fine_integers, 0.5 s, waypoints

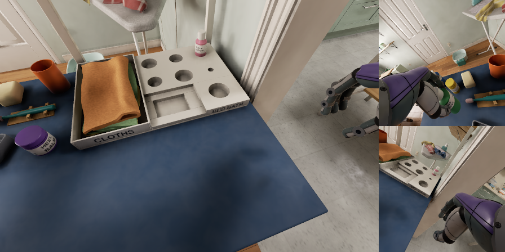R 405 -228 122, 0 0 -100, 94 35 0, 34, tips 15 22 124, 21 71 126, 4 71 125, -12 72 122. L 337 558 143, 0 0 -100, -66 -75 0, 35, tips 15 -20 124, 24 -70 125, 6 -69 125, -10 -42 56. Base. Head 8 56. Camera 197 10 356, 55 8 -83, 14 -99 0
40490,-22819,12212,17907,25811,34,3381,1487,2234,12443,2087,7090,12565,390,7140,12546,-1219,7165,12170,33715,55797,14307,-29403,11008,-30,3452,1548,-2010,12427,2416,-6994,12503,629,-6930,12523,-976,-4213,5572,0,0,0,1381,9777

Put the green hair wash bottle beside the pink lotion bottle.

40501,-22823,12207,17908,25813,39,3380,1485,2162,12452,2090,7084,12567,393,7161,12564,-1236,7123,12187,43207,39647,16393,-26580,16740,18,1996,1730,-4216,11918,2272,-5943,12251,597,-5780,12137,-974,-4217,5564,0,1,1,1381,9754
